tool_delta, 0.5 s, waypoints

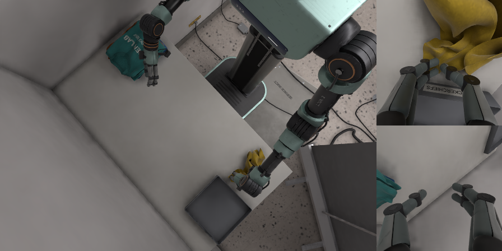R -164 1115 320, -14 76 -63, 38 -55 -75, 50, tips 0 -34 145, 12 33 147, -12 33 146. L 243 1304 -126, -4 100 1, 79 4 -61, 1, tips 0 10 146, 12 -8 147, -12 -8 147. Base. Camera 1322, 0 99 10, 100 0 0

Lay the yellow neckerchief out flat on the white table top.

R500501500500500500501t500500500i500501500m500500500 L501500502500500500499t500491497i500509498m500510497 B500500500
